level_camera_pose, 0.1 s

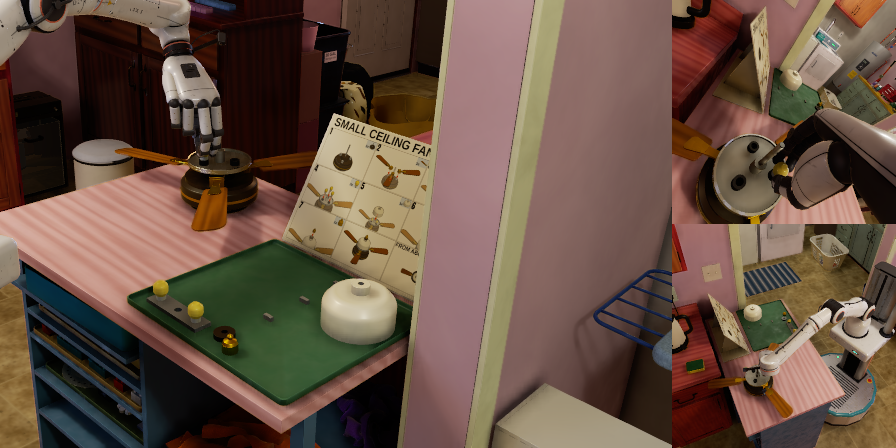R -252 627 1711, 2 100 0, 46 -1 -89, 13, tips 20 51 175, 34 85 178, 8 85 176, -14 61 79, -31 60 72. Base. Camera 765, 2 42 91, 100 -6 0
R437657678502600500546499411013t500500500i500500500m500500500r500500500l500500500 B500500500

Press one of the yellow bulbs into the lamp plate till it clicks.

R436661677502600499546498411001t506536485i497482493m500484493l501500500
